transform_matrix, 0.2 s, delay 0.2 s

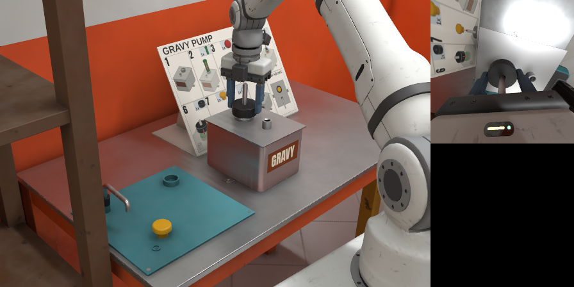R 690 -246 926, 1 0 -100, -92 -40 -1, 61. Base. Camera -231 582 1480, 69 -55 -47, -62 -78 1
matrix: 0.403 -0.915 0.007 0.690 -0.915 -0.403 -0.001 -0.246 0.003 -0.006 -1.000 0.926; gripper: 0.061
base: 0.000 0.000 0.000

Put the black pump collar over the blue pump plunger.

matrix: -0.470 -0.882 0.005 0.691 -0.882 0.470 -0.001 -0.246 -0.001 -0.005 -1.000 0.923; gripper: 0.053
